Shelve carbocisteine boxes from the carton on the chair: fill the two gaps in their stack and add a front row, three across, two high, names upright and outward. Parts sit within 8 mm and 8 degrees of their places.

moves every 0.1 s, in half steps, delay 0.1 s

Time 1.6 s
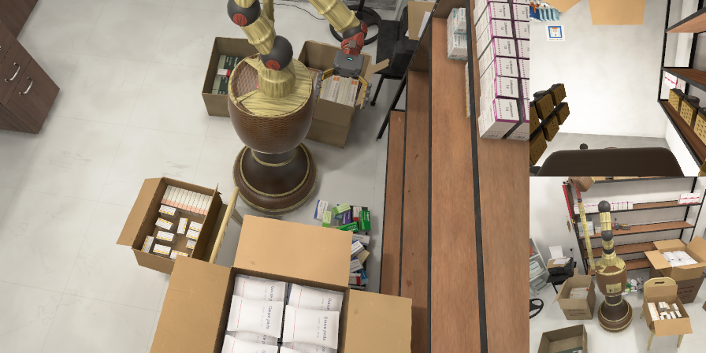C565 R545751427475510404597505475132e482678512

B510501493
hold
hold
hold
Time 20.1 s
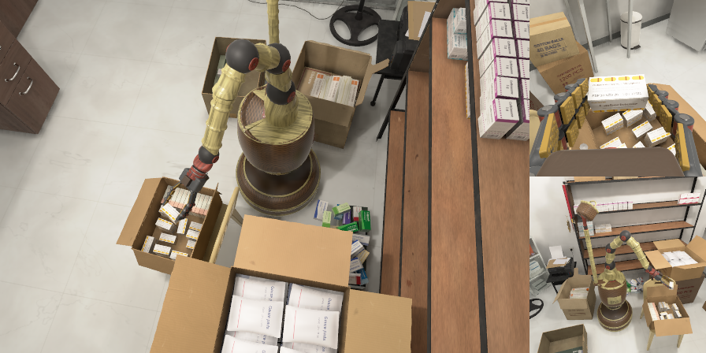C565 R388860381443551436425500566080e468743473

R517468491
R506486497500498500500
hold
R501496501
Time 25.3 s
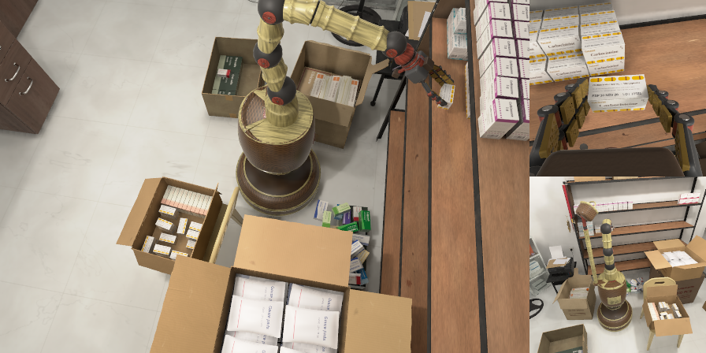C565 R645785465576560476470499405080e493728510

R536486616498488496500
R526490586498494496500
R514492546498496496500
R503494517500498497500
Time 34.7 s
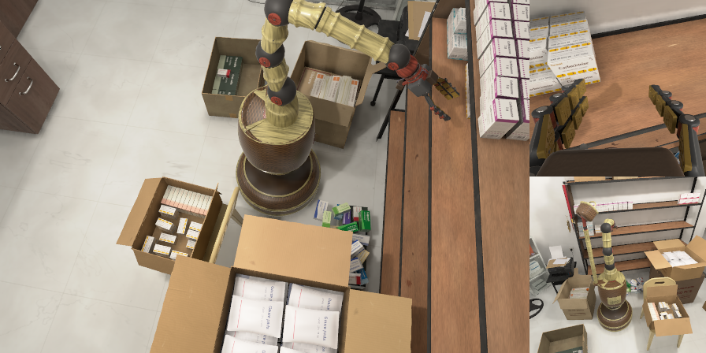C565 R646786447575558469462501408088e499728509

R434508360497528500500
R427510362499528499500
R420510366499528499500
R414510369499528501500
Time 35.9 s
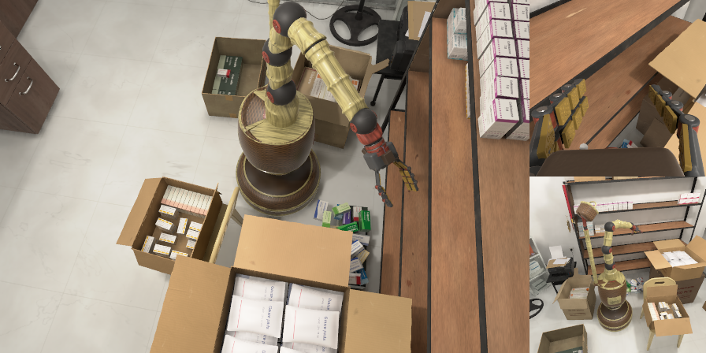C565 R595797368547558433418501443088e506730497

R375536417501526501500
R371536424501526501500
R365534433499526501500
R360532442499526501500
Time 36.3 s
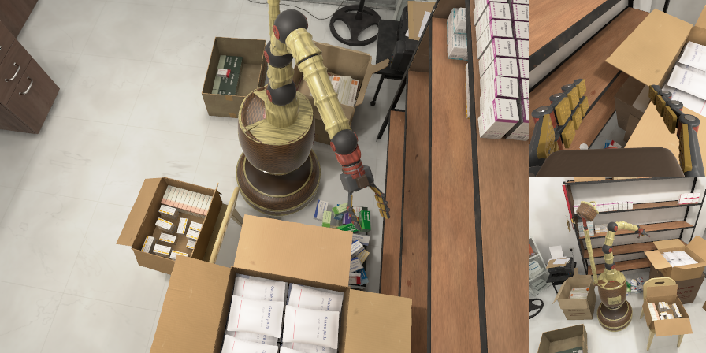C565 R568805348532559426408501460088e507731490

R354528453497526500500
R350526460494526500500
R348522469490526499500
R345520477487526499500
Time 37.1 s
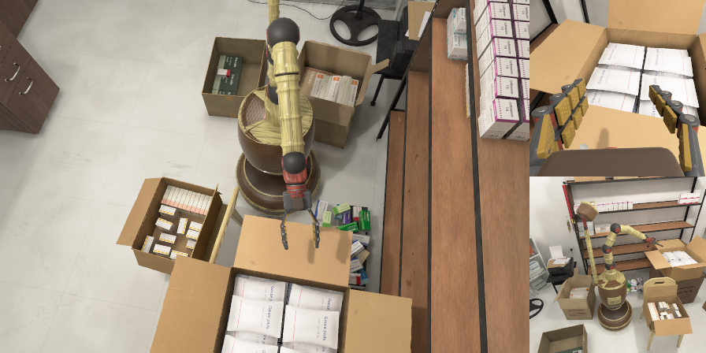C565 R509817333505550414400501495088e500734485

R339520516496526502500
R342522524499526501500
R345524530501526501500
R348526535501526501500
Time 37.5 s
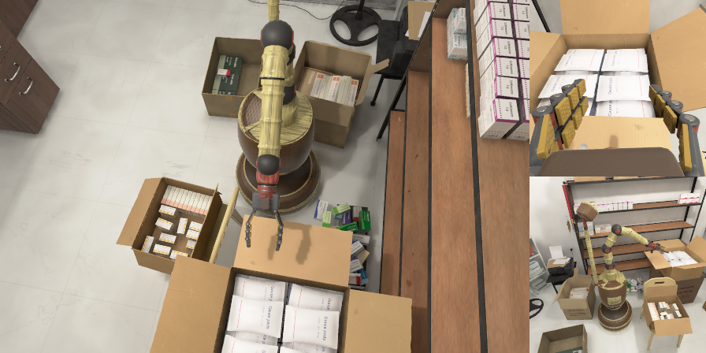C565 R477822335489547412401501512088e496735484

R351530544501526501500
R354536549503526500500
R360540558503526500500
R363544563503526500500
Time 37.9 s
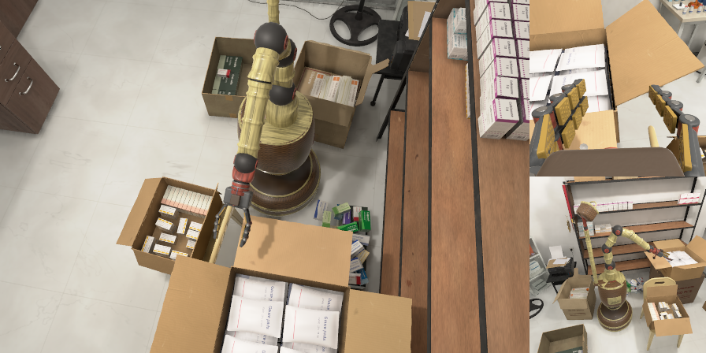C565 R447828343475548416404501529088e491736483

R367548570503526500500
R373552576504526498500
R379554581503526500500
R385554584503526500500
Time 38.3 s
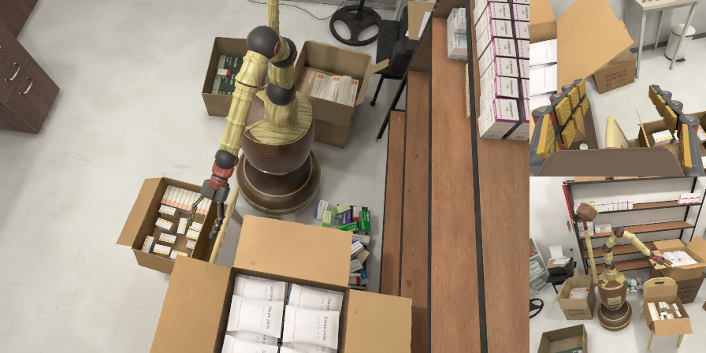C565 R420839356461551423411501545088e484738481

R392556588503524500500
R405554586501524501500
R428544570501520501500
R453530549501514501500
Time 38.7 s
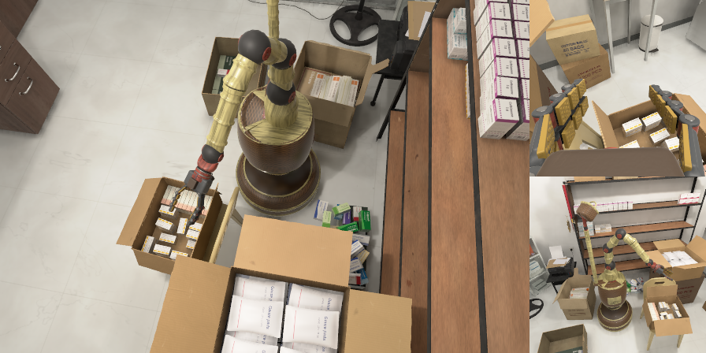C565 R397851373450552431419501559088e477741480

R478512526
R495504511
hold
hold
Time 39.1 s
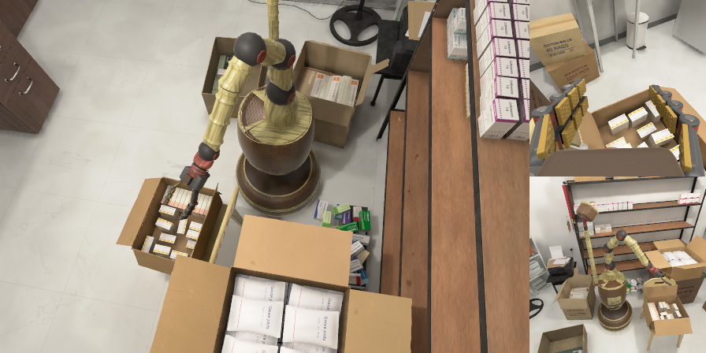C565 R391855380445552434423500564088e474742479

hold
hold
R503496503
R504494504
hold
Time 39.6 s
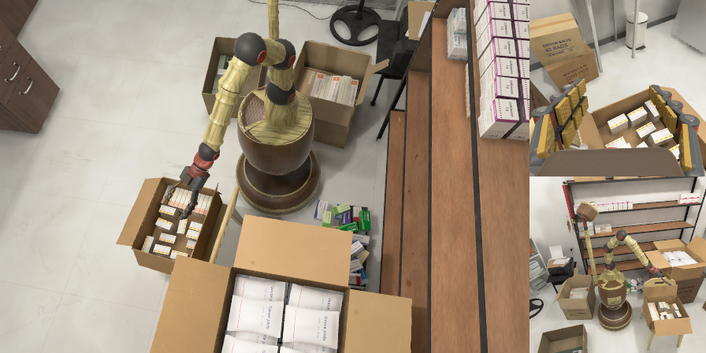C565 R391855380445552434423500564088e474742479

R503496503
hold
hold
R498516496501494501500
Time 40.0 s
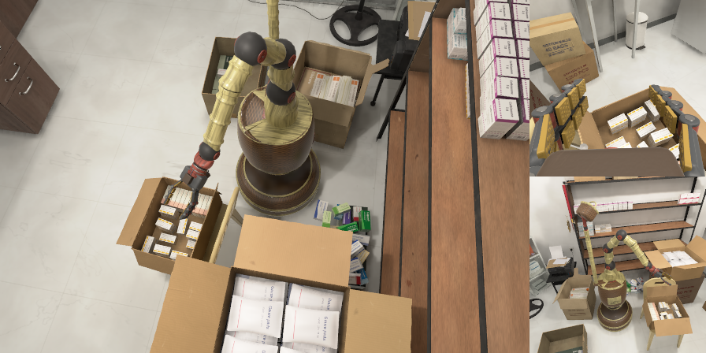C565 R391855380445552434423500564088e474742479

R491540489503488503500
R481572479503480503500
R477592472501472501500
R474610470503468497500
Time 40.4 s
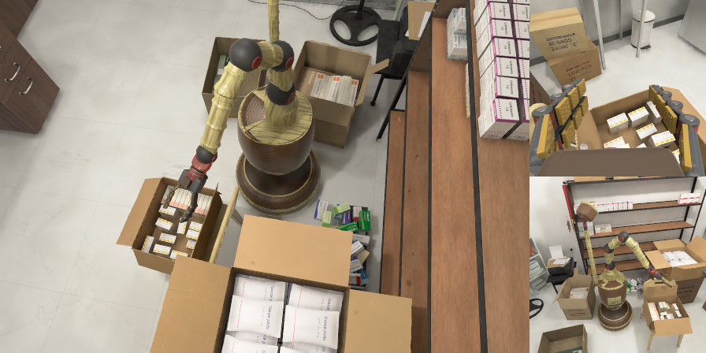C565 R389863377450552431418498558088e468746474

R474616467501466493500
R471616464498466490500
R469616463497466489500
R469612460498466487500
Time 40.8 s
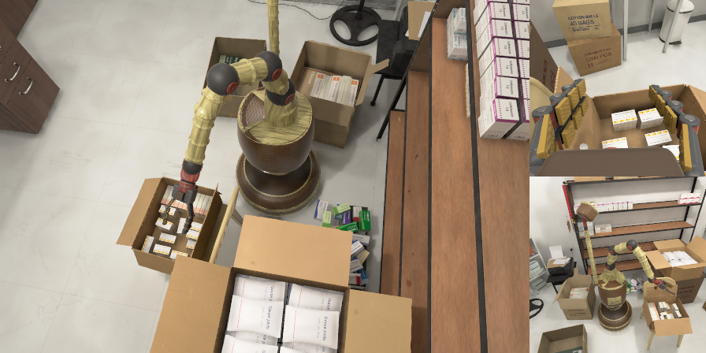C565 R383888370470555422407501537088e446762462

R469612460498468487500
R469614463500470489500
R474616470501474490500
R483612481501482493500
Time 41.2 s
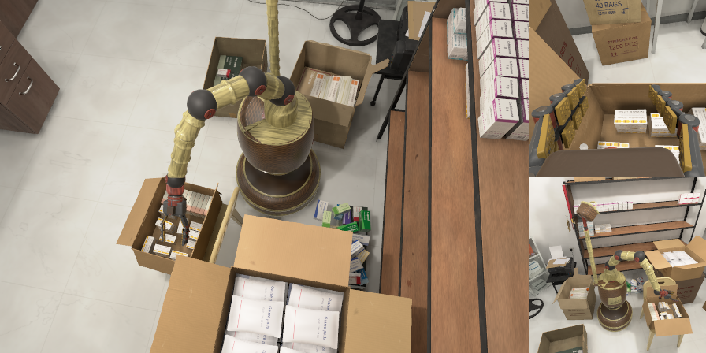C565 R376912361494556418402510514088e426785453

R493604490501492496500
R498580496
R501552499
R503522500
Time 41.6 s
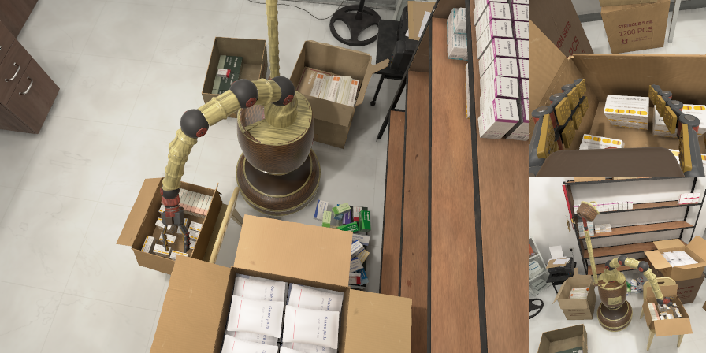C565 R373934358504557418401515506088e416806448

R501506501
hold
R501496501500500500500
R503500500
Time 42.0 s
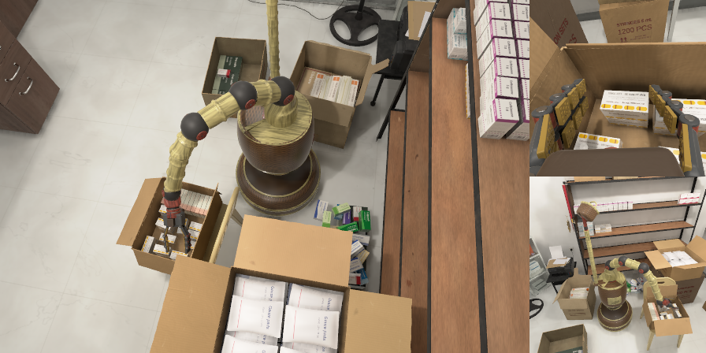C565 R373938358503557418401514506088e416809448

R501518499
R500536497
R499538499
R500524500
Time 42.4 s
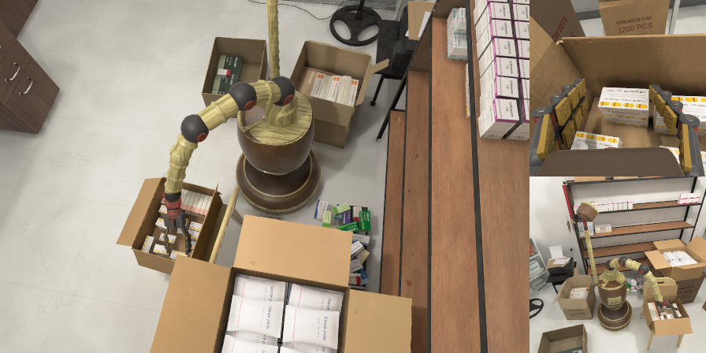C565 R373942358503557418401514506088e415813447

R504510498500504503500
R513506495502508507497
R515500493503510508500
R514498494502510507500
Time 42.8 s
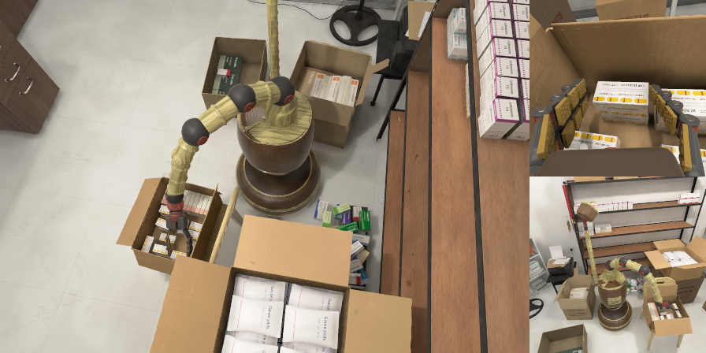C565 R374946357500557418401512508088e416816445

R510498498502508504500
hold
R501496501500500500500
hold
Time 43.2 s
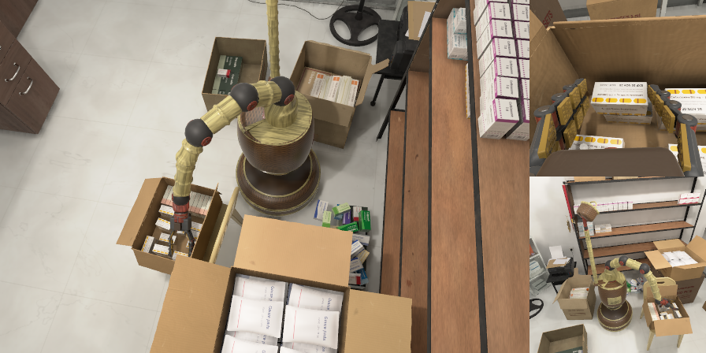C565 R375947356493558419401508514085e419814444

hold
hold
R505498510502510507500
R508502518503520514500
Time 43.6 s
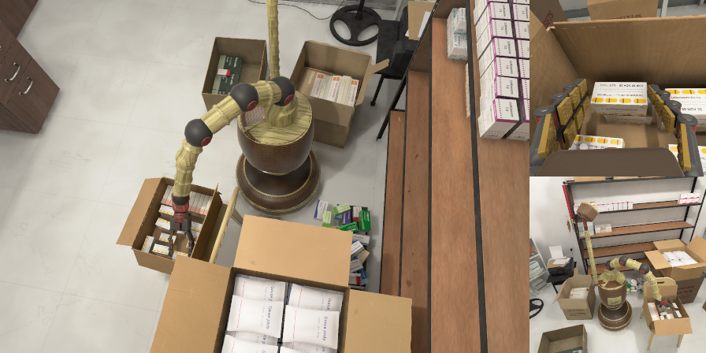C565 R375947356494558419401509514085e419814444

R510510518505520513500
R507514513503514508500
R503512506
hold
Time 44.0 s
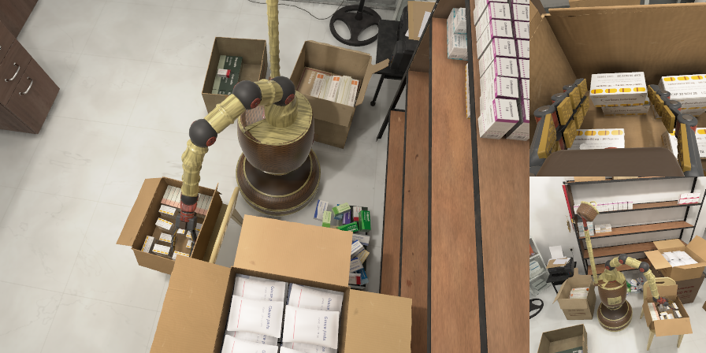C565 R377949359480559422403501526085e423813442

hold
R503494503500500500493
hold
R501496501
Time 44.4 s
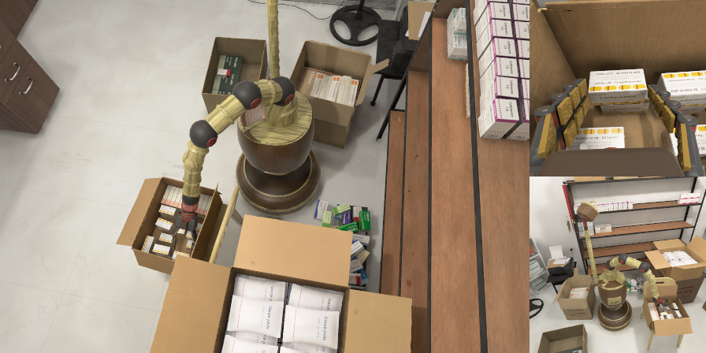C565 R377950359479559422404500526085e424813442

hold
hold
hold
R501492501
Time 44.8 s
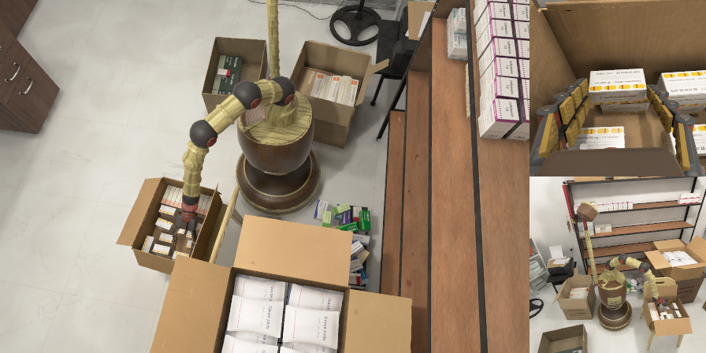C565 R377950359479559422404500526081e424813442

R501474501500500500496
R501448501
R501420501499502501500
R504406504497506500500
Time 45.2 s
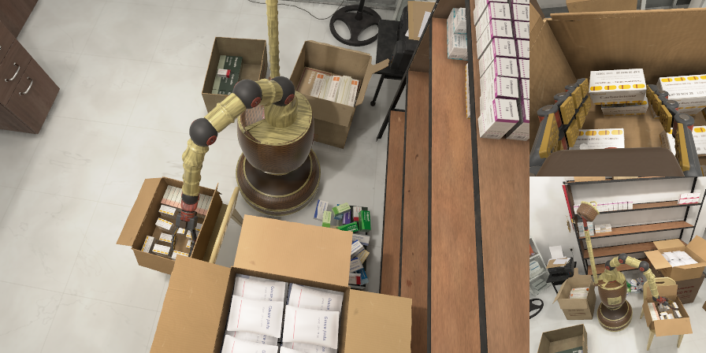C565 R377945360479559422404500527080e425809443

R507402513497516500500
R509406522496528499500
R508404529494534500500
R504398531496534502500
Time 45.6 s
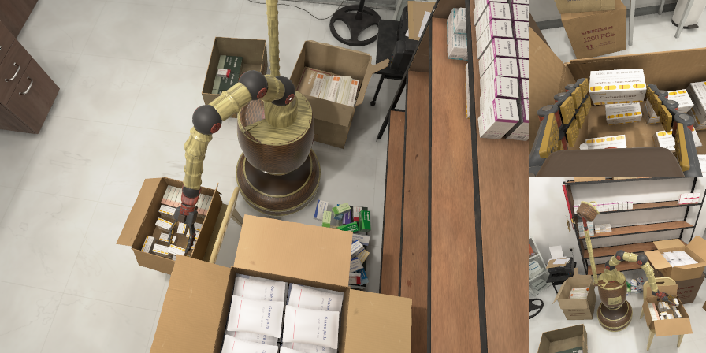C565 R378926362470557424407501537080e432792446

R506392531497532503500
R512392531496530504500
R528396529494524506500
R539400529494518506500
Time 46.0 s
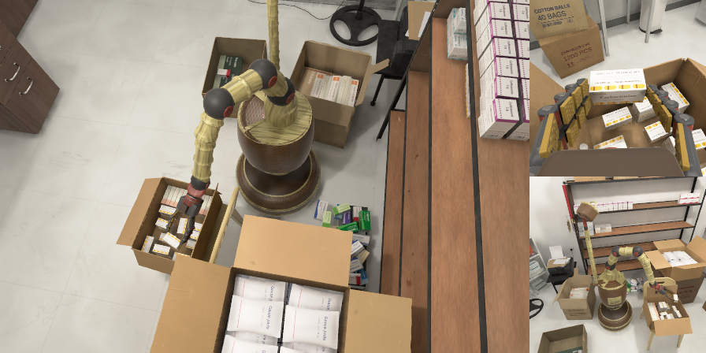C565 R379908368454555430417501556080e446774452

R540400527494510506500
R536396526
R526392525
R518388525
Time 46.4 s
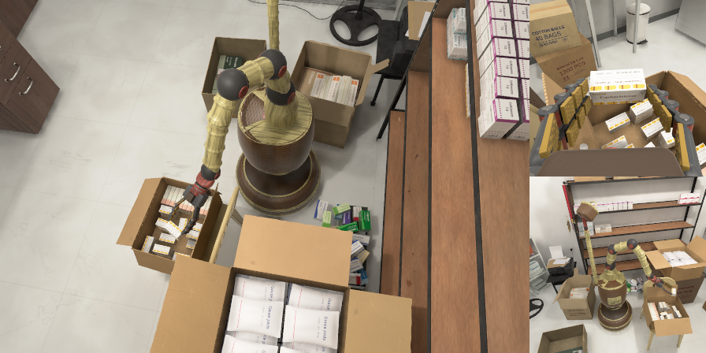C565 R387885374445551434423500564080e459759461

R513392524
R513396521501500499500
R510414515
R506436511
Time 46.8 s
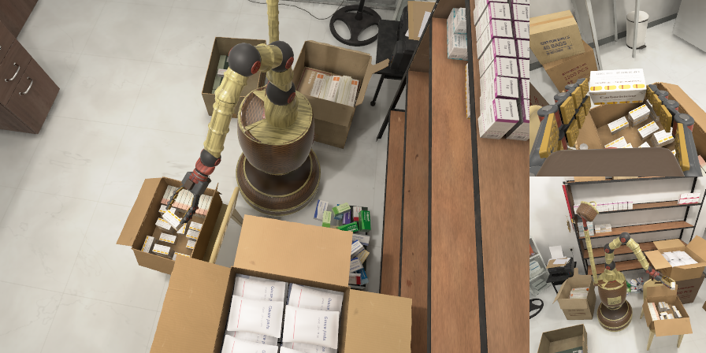C565 R390863379445551434423500564080e470746475

R503466506
R500486503500502500500
hold
R501496501
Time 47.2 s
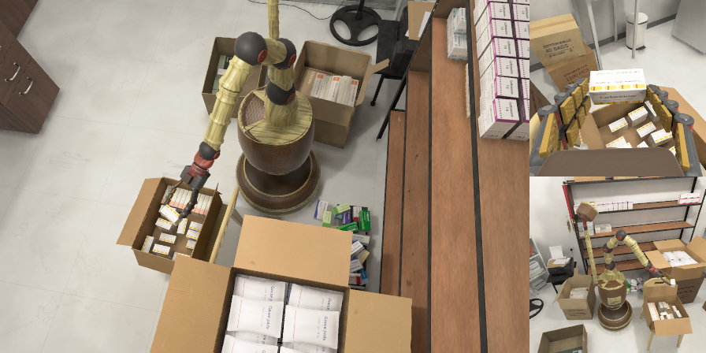C565 R391855380445552434424501565080e475742480

R507494498
R521482484500496500500
R540470464500490500500
R569452439499484501500
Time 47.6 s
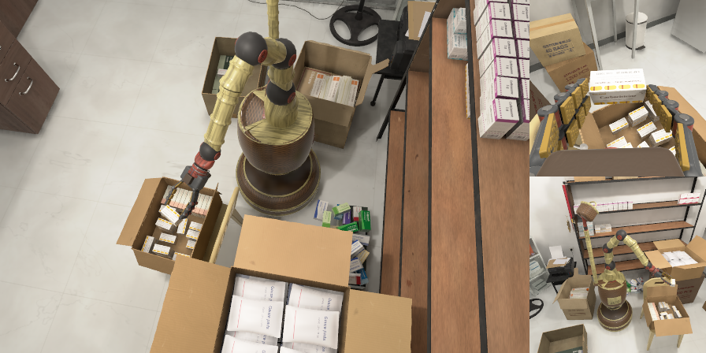C565 R392854379445552434423501564080e475742480

R593442423499480501500
R608436415499476501500
R615436416499474501500
R621438422496474502500
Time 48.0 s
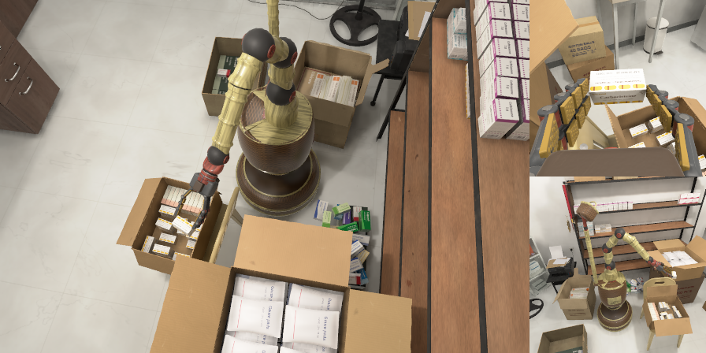C565 R409844364454551428416500554080e482739481

R627442427496474502500
R633446433494474500500
R636448438494474500500
R640452445496474502500
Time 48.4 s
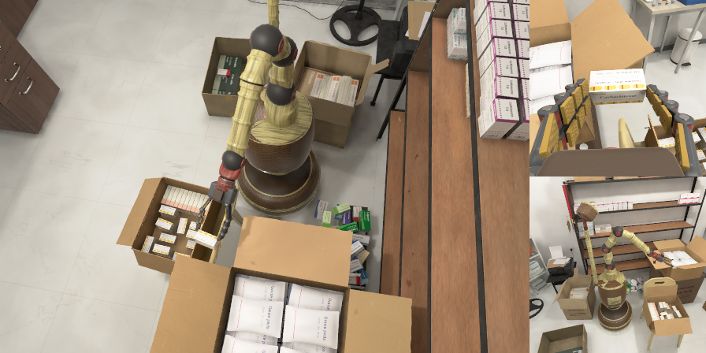C565 R435833348467549420408500538080e489737483

R644454452496474502500
R649460459497474500500
R650464466499474499500
R652468473501472499500
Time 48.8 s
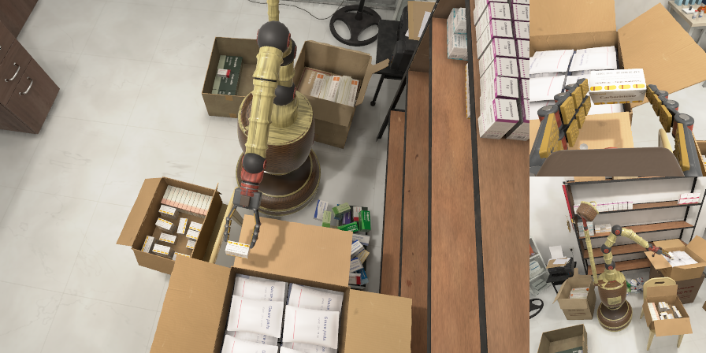C565 R464824338481547414402499521080e494736484

R649472482504474498500
R626476490507478498500
R598482496507482498500
R582486498507486498500
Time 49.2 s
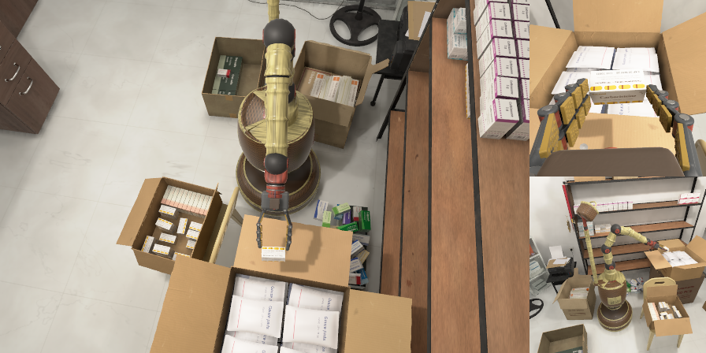C565 R492819333496550413400500504080e498734485

R582486501507486498500
R598482504508484500500
R615480510510482501500
R632476515510480501500
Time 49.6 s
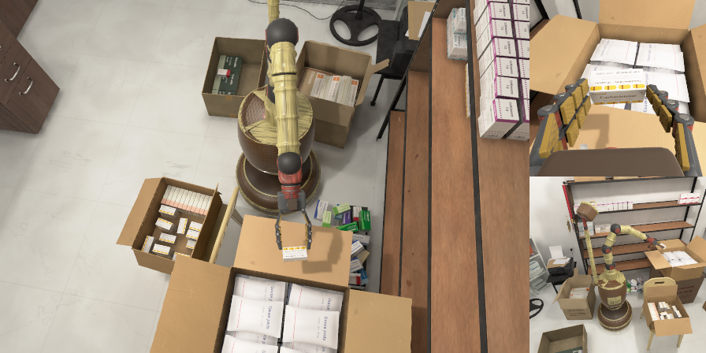C565 R510816333505555417400500494080e500734485

R645472522506476500500
R651470533503474500500
R648468541501474499500
R646464550499474499500
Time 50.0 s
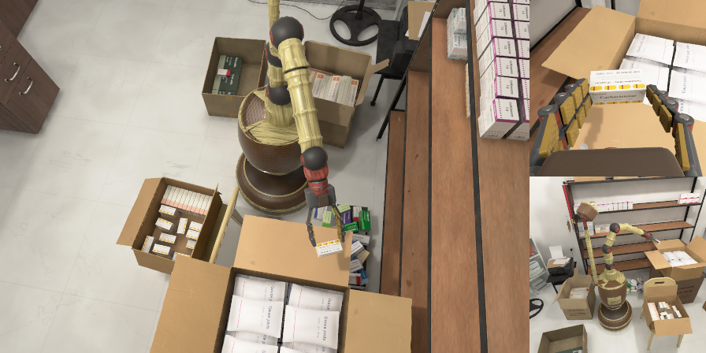C565 R539812337517559421402499478080e504733487

R642462560499474499500
R636460568497474497500
R631458577498474496500
R624460587498474496500
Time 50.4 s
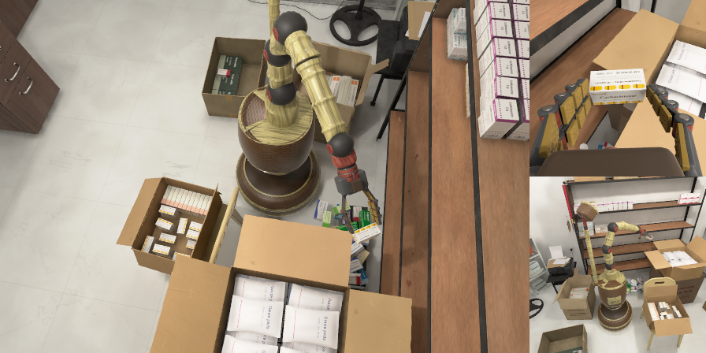C565 R568805348531558425408499462080e506732491

R620458594497474497500
R616460599497472497500
R612462603499472499500
R606466609500472497500
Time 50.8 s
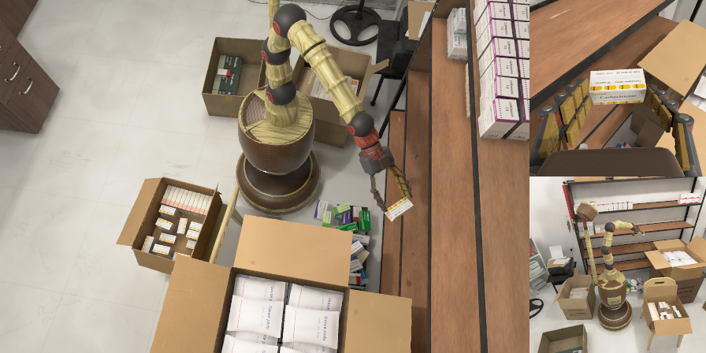C565 R593797366544557431416499446080e506731498

R602470616500472497500
R597474622501472499500
R593478626500472500500
R586484631501472501500
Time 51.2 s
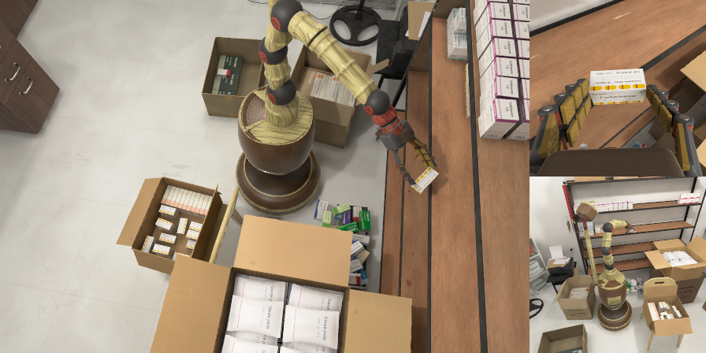C565 R615791389557556440428500431080e504730504

R577486637504472501500
R567486641506470503500
R562488644503470503500
R556488644503470503500
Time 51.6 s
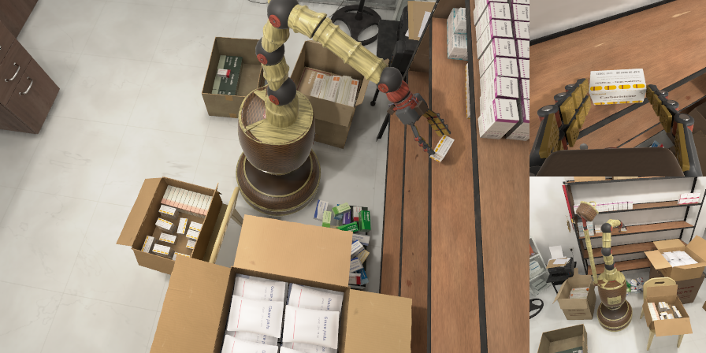C565 R632789417566558453442499418080e501730507

R552486646503470503500
R549486649504470501500
R546484649503470500500
R546482646503470497500
